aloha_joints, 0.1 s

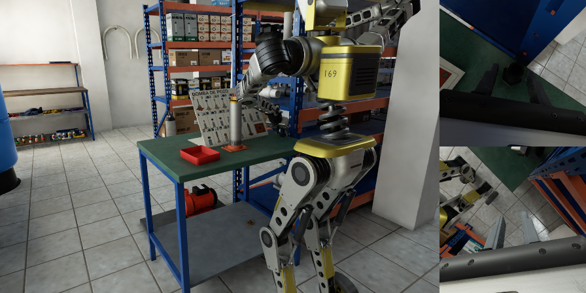R joints 15 131 -3 135 -48 67 -26, 275 -290 339, 6 10 -99, 85 -53 0, 28. L joints 61 -13 -102 49 -113 24 5, 472 -238 27, 28 -65 -71, -92 -40 0, 50. Torso joints 433. Base. Camera -664 843 426, 82 -49 -30, -52 -86 -2
[1.066, -0.221, -1.774, 0.859, -1.973, 0.412, 0.084, 0.45, 0.258, 2.289, -0.051, 2.364, -0.836, 1.163, -0.459, 0.25, 0.433, 0.000, 0.000, 0.000]

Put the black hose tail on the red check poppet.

[1.066, -0.221, -1.774, 0.859, -1.972, 0.412, 0.083, 0.23, 0.257, 2.289, -0.051, 2.364, -0.836, 1.163, -0.459, 0.25, 0.433, 0.000, 0.000, 0.000]
